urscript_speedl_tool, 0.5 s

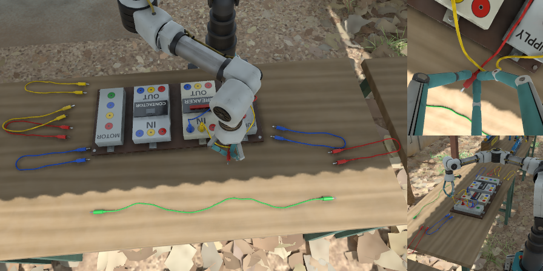R 69 819 340, 6 100 0, 100 -6 5, 7, tips 0 -13 199, 7 6 198, -4 6 197. Base. Camera 876, -2 90 44, 100 2 0

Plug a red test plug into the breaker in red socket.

speedl(in_tool([0.041, -0.002, -0.121, -0.76, 0.32, 0.95]), a=5)
rq_move(255)
set_thumb([0.000, 0.002, 0.000])
set_index([-0.003, 0.000, -0.001])
set_middle([0.002, -0.002, -0.001])
set_base([0.000, 0.000, 0.000])
